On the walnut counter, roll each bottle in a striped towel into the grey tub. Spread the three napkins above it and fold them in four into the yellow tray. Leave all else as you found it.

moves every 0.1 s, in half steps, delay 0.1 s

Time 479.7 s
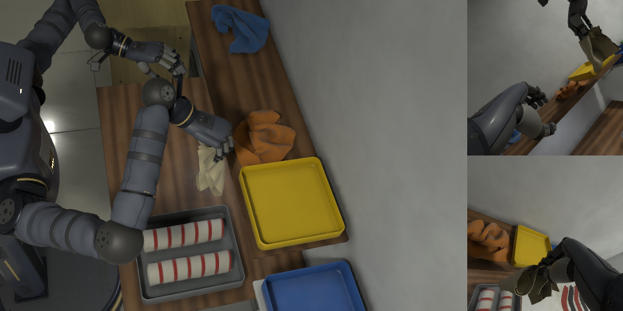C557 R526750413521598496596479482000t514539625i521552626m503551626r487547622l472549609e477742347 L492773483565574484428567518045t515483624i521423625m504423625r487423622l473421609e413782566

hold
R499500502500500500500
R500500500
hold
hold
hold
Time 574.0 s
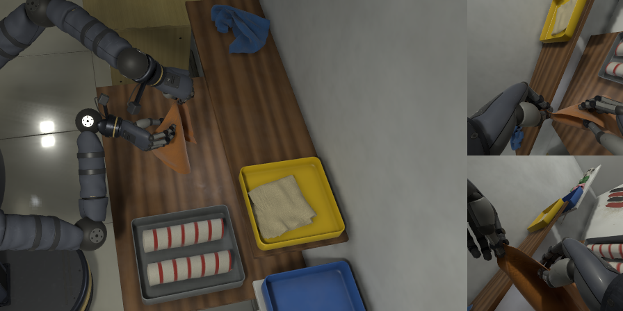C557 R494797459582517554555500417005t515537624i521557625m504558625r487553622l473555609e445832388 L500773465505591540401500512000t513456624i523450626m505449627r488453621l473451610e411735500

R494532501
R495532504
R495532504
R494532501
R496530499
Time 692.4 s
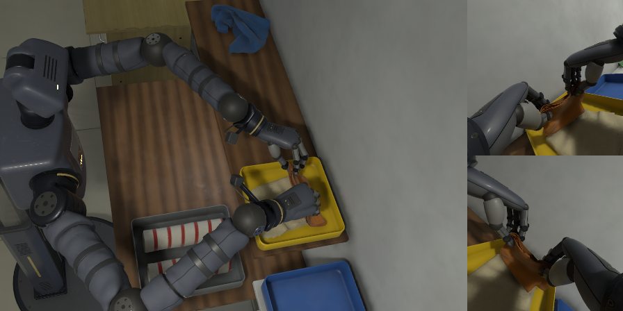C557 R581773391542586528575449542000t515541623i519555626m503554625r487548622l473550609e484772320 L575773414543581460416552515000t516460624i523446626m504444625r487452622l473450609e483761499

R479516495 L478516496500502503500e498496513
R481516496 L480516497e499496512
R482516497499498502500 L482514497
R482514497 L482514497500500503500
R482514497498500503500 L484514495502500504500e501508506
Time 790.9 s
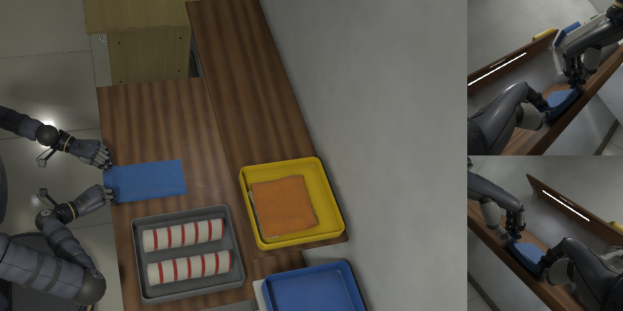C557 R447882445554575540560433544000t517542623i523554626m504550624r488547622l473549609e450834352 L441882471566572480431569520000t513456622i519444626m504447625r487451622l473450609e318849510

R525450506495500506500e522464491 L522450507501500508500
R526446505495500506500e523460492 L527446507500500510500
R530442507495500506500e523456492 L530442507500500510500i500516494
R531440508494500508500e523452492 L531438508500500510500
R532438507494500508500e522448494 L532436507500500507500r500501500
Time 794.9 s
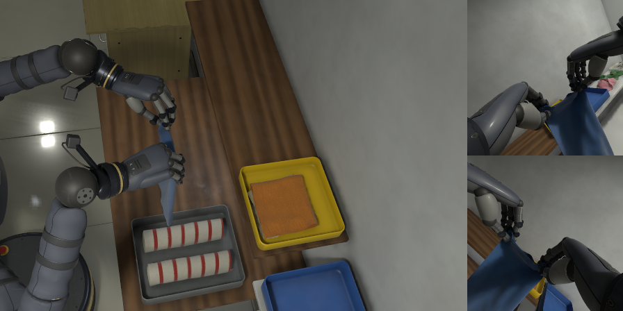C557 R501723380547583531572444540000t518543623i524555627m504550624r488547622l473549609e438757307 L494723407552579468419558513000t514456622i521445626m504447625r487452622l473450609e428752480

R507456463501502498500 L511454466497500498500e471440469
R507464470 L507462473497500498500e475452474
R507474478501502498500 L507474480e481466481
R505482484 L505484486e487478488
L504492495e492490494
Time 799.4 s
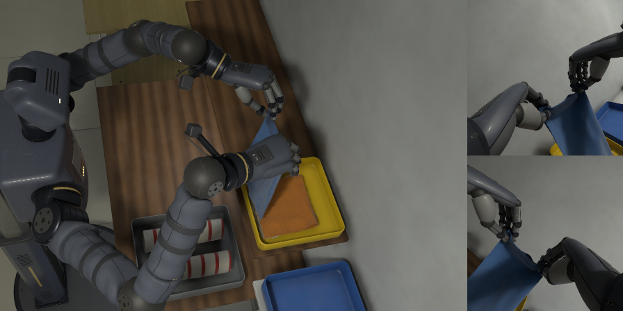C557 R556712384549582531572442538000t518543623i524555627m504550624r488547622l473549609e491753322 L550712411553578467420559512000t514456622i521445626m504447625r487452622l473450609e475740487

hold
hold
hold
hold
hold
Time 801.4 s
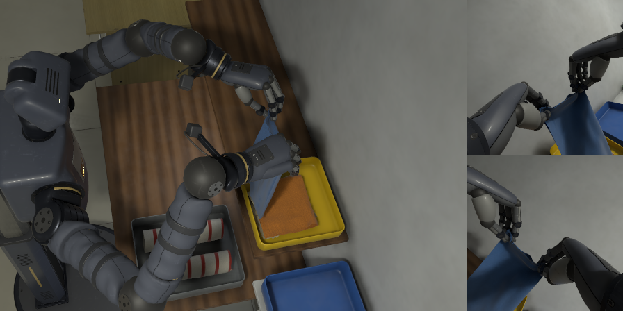C557 R556713384549582531572442538000t518543623i524555627m504550624r488547622l473549609e491753322 L550712411553578467420559512000t514456622i521445626m504447625r487452622l473450609e475740487

hold
hold
hold
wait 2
R500500500 L500500500
R503502500 L501502498e496494502
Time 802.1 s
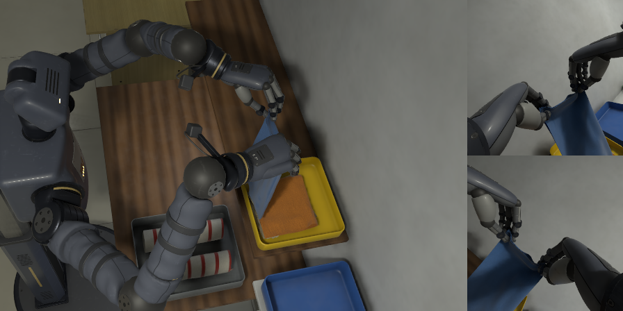C557 R556713384549582531572442538000t518543623i524555627m504550624r488547622l473549609e491753322 L550712411553578467420559512000t514456622i521445626m504447625r487452622l473450609e475740487

R505504496499500502500 L505504496500500503500e491490498
R506504495 L507504498e494490495
R509506494498500503500 L509506494500502503500e496494492
R512508494498500503500 L510508493500502503500e497494490
R513508492496500505500 L512508491501500506500e495492484
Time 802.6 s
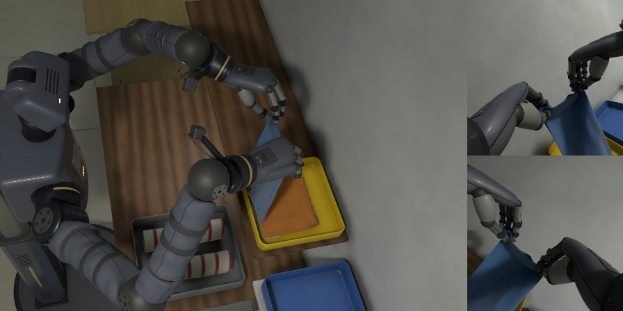C557 R558714383547583530573444539000t518543623i524555627m504550624r488547622l473549609e491753322 L552714410551580467419557513000t514456622i521445626m504447625r487452622l473450609e474738485

R513508492496498505500 L512508491e496494482
R512508494498498503500 L512508491502502504500e496496485
R512510494498500503500 L512510494502502504500e497496488
R511510496498500503500 L511510496e497496490
R510512497498500503500 L510512497500500503500e498498493
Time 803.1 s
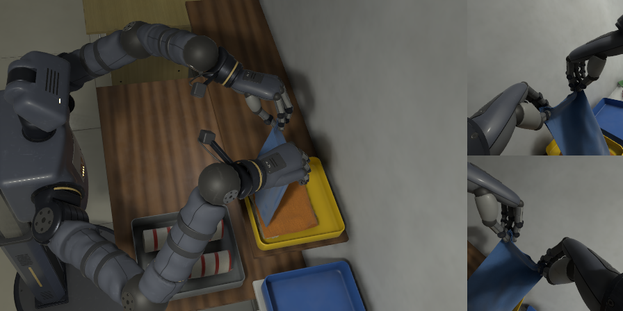C557 R562717381544585528575448541000t518543623i524555627m504550623r488547622l473549609e492753323 L555717408547582467417554514000t514456622i521445626m504447625r487452622l473450609e473736481

R510514500498500503500 L510512500499500504500e498498496
R510514503498500503500 L509514502
R510516503498500503500 L509516504500502503500
R512516504 L511516506502502504500e500500500
R514514505499500502500 L514514505e498496496
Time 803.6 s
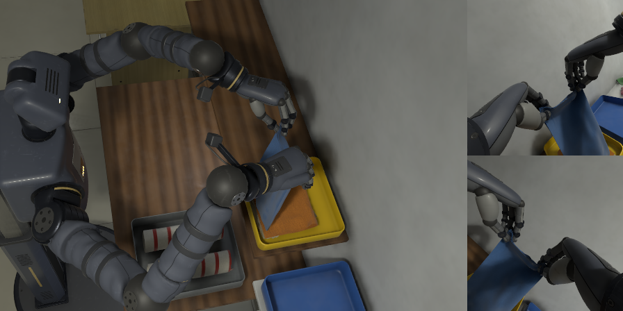C557 R564721382541587527576451542000t518543623i524555627m504550623r488547622l473549609e493755324 L558721408544584467415551515000t514456622i521445626m504447625r487452622l473450609e473737481

R515514503499500504500 L515512503500500503500e499498494
R515514503 L516514505500500503500e502502494
R518516506499500502500 L518516506e504502495
R521516505499500502500 L519516504502500501500e502504491
R521514505499500502500 L520516507500500503500e503504490
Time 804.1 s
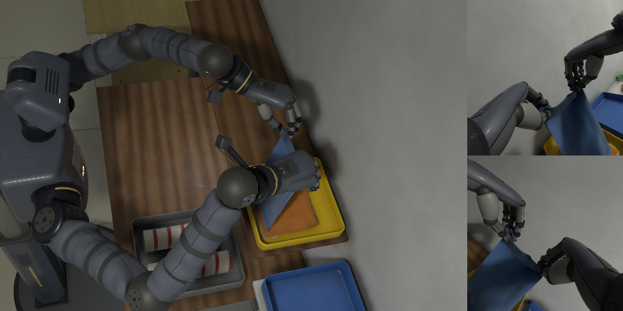C557 R568725383539588526577453542000t518543623i524555627m504550623r488547622l473549609e494755325 L562725409543585468414549516000t514456622i521445626m504447625r487452622l473450609e473737480

R519516504499500502500 L520516507e505502494
R519518504 L521518505502500501500e504504495
R519522504 L519520504e504504495
R521524505 L519522504e504504498
R521524505 L521524508e504508501
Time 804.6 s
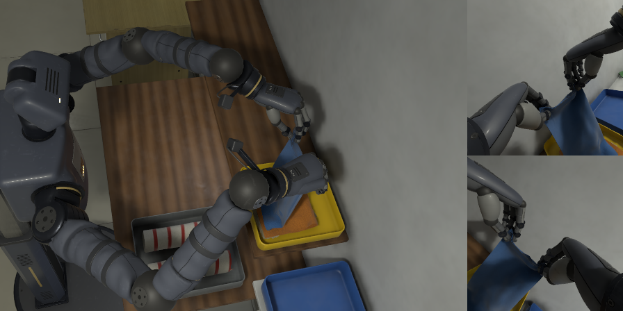C557 R574730384538589526578454543000t518543623i524555627m504550623r488547622l473549609e496757326 L567730410541586469414548516000t514456622i521445626m504446625r487452622l473450609e474738478

R522524507499500502500 L521524508e507512500
R522524507 L521524508e510516500
R521526505 L522526507e513516500
R521526505 L521526505e513516500
R521524505 L521526505e510514497
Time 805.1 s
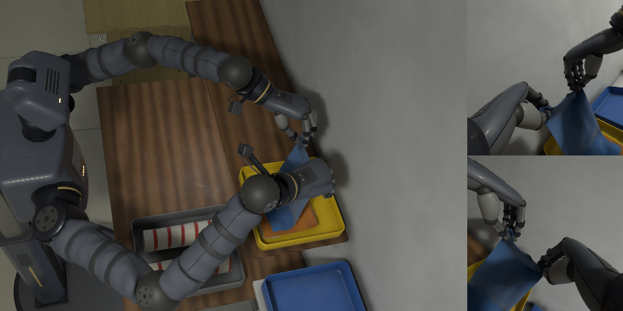C557 R580736385538589525578455543000t518543623i524555627m504550623r488547622l473549609e498760327 L573736412541585468414548516000t514456622i521445626m504446625r487452622l473450609e476741478

R521526505 L521524505e510514497
R521524505 L521524505e511516496
R521524505 L521524505e511516496
R521526505 L521526505e509518494
R521526505 L521524505e508516493
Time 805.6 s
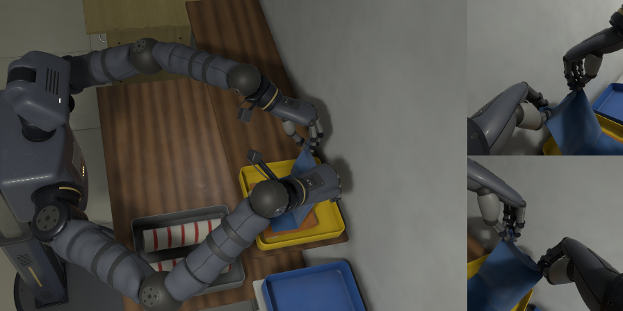C557 R586744387538589525578455543000t518543623i524555627m504550623r488547622l473549609e500763328 L580744413541586469414548516000t514456622i521445626m504446625r487452622l473450609e479746477

R522526504 L522526507
R521524505 L521524505
R521524505 L520524507
R518520506 L515518506
R512516504 L514514505
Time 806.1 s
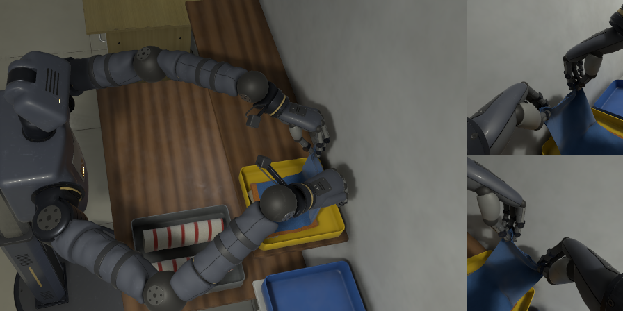C557 R592750388538589525578455543000t518543623i524555627m504550623r488547622l473549609e502766329 L585750415541586469414548516000t514456622i521445626m504446625r487452622l473450609e481751474

R508510503 L509510502
R504506501 L504506501
hold
hold
hold
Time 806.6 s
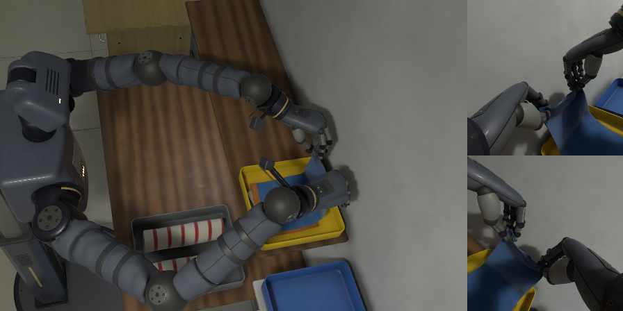C557 R593752389538589525578455543000t518543623i524555627m504550623r488547622l473549609e503766330 L587752415541586469414548516000t514456622i521445626m504446625r487452622l473450609e482752473

hold
R498502499 L499502502
R498506499 L499506502
R497514500501500498500 L497514500
R497518500 L496518502498500499500
R497524500 L494524501
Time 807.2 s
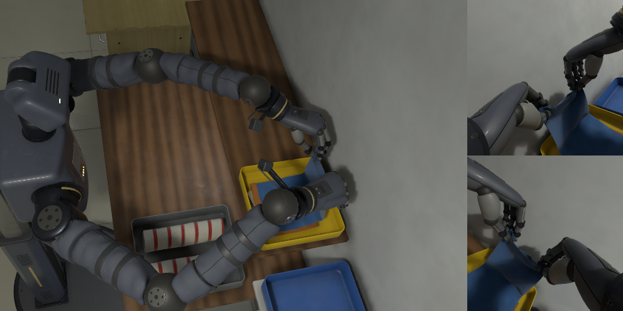C557 R593755389538589526578454543000t518543623i524555627m504550623r488547622l473549609e502768328 L586754415542585468414548516000t514456622i521445626m504446625r487452622l473450609e482753477

R497526500501500498500 L493528502
R493528500 L492528501
R491526498501500498500 L488526499498500499500
R488526496501500498500 L484524498500500497500
R482524497501500498500 L481524499500500497500e493490532
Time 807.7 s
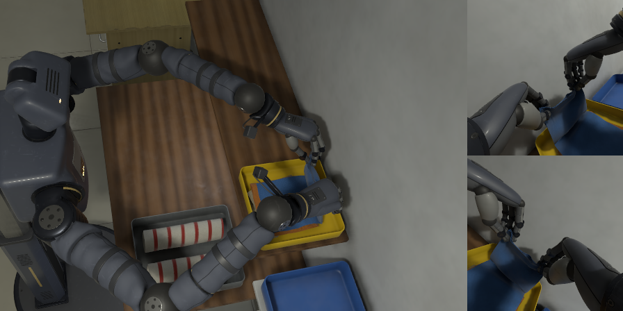C557 R591762388540588527577452542000t518543623i524555627m504550623r488547622l473549609e500773323 L584762415543584468414549515000t514456622i521445626m504446625r487452622l473450609e483753485

R481522496501500498500 L478522496
R479522495501500498500 L478522496498500499500e497500528
R479522495501500496500 L478522496500500497500e503512530
R481524496 L478522496500500497500
R481522496501500498500 L480520497
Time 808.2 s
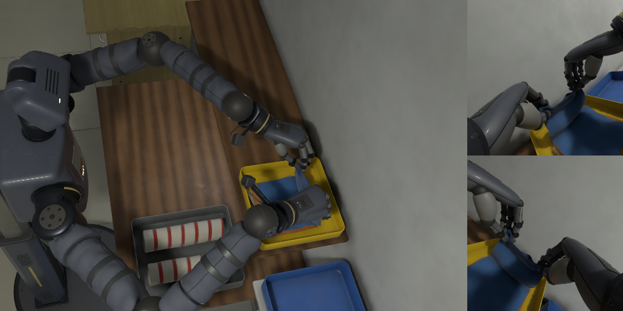C557 R586768387542586527576450542000t518543623i524555627m504550623r488547622l473549609e495777317 L578768413545583467416552515000t514456622i521445626m504446625r487452622l473450609e482753493

R479520495 L478522496498500499500
R479518495501500498500 L478520496
R481518496 L479518495500500497500
R481518496501500498500 L481516496
R481518496501500498500 L480518497500498497500
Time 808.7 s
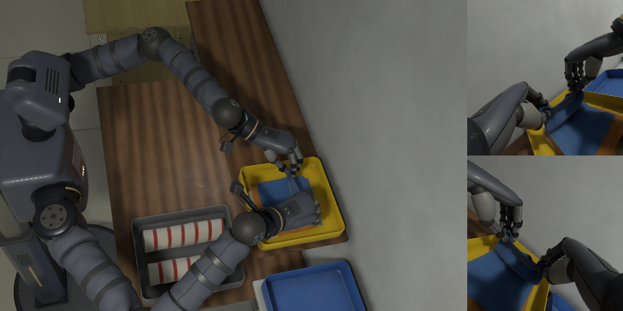C557 R581773386543586528575449541000t518543623i524555627m504550623r488547622l473549609e490780312 L573773412547582467417553515000t514456622i521445626m504447625r487452622l473450609e482754497

R481518496501500498500 L480518497
R481518496501500498500 L481518496
R482516494 L482516497498500499500
R484514495501500498500 L482514497
R485514497 L482514497e497498508
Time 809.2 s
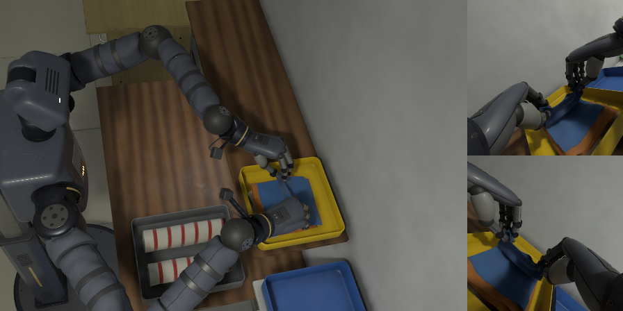C557 R576777385545585529574447540000t518543623i524555627m504550623r488547622l473549609e485782308 L568777411548581466417555513000t514456622i521445626m504447625r487452622l473450609e482755500

R485514497 L482512497501500498500
R484512495501500498500 L482512497
R485512497 L485512497
R485510497 L487510498498500499500
R490510497 L488508499
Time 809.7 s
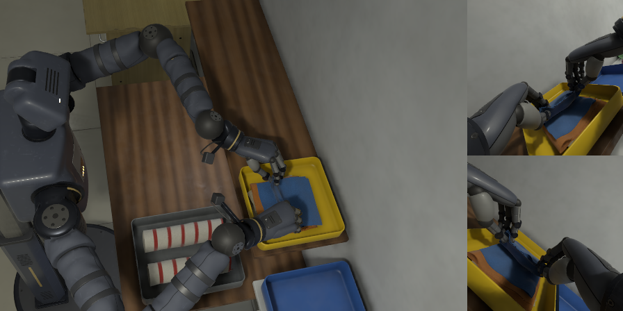C557 R572781384546584530574446540000t518543623i524555627m504550623r488547622l473549609e481783305 L564781410549580466418556513000t514456622i521445626m504447625r487452622l473450609e482756501

R493506500 L490506500
R496504499 L493504500
L497502500
R498500499
hold
hold
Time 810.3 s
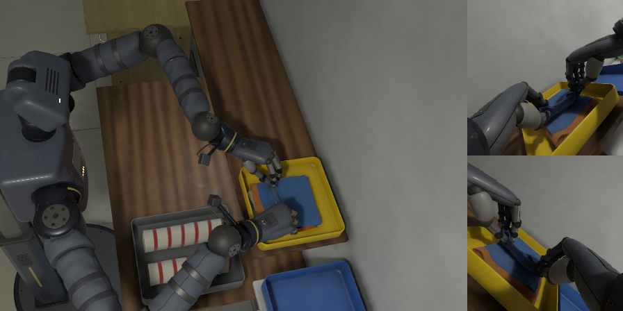C557 R571782383545584530574446540000t518543623i523555627m504550623r488547622l473549609e480784304 L563782410549580466418556513000t514456622i521445626m504447625r487452622l473450609e482756502

Rt500519491i496484494m500497499r500501500l499501500 Lt503482492i499515494m500506497r500499500
Rt499509496i497492496m500502500r500505500l499505500 Lt502492497i500508496m500502498r500495500l499496500
Rt498497500i498501499m500507502r500509500l499508500 Lt501504501i500500499m500497500r500492500l499494500
Rt498493501i500504499m500509502r500510500l500508500 Lt501508502i500498499m501496500r501492500l500492500
Rt498492502i499502499m500508502 Lt501509502m501496500r500494500
Rt499494501m500503500l500504500 Li500498500m500498500l501495500
R499500502t500496500i500502500m500502500r500503500l500505500 L498500499t500504500i500497500m500497500r500497500l500496500
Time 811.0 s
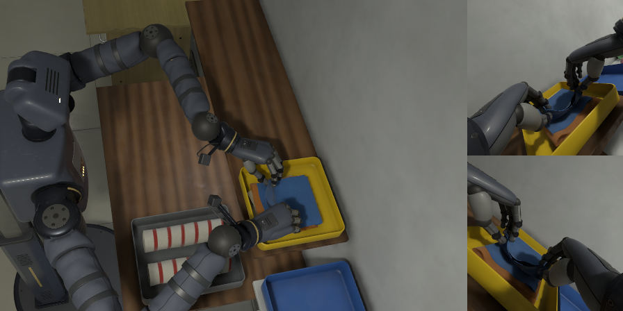C557 R571782383546584530574446540007t515536625i521558625m504559625r488558622l472558609e480784304 L563782410549580466418556513007t515464624i521443625m504442625r487442622l472442609e482756502

Rt500498500 Lt500502500m500498500l500497500
Lr500498500
hold
Rt500498500i500503500m500503500r500503500l500503500 Lt500502500i500497500m500498500r500497500l500497500
R497500500 L498500499
Rr500502500
hold
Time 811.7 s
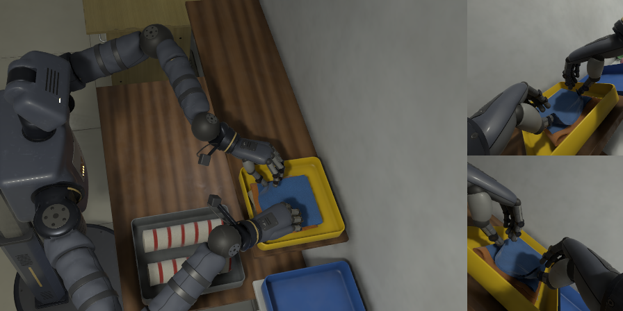C557 R571782383545584530574446540015t515532625i521562625m504562625r488563622l473565609e480784304 L563782409549580466418556513015t515468624i521438625m504438625r488437622l473435609e482756502

Rt500497500i500502500m500502500r500502500l500502500 L497500500t500503500i500498500m500497500r500497500l500497500
R497498500 L497498500
R493496500t500496500i500504500m500504500r500504500l500503500 L496496499t500504500i500497500m500496500r500496500l500496500
R490492500 L491492498l500498500
R487488498t500497500i500503500m500503500r500503500l500503500 L485490497t500503500i500497500m500497500r500497500l500497500
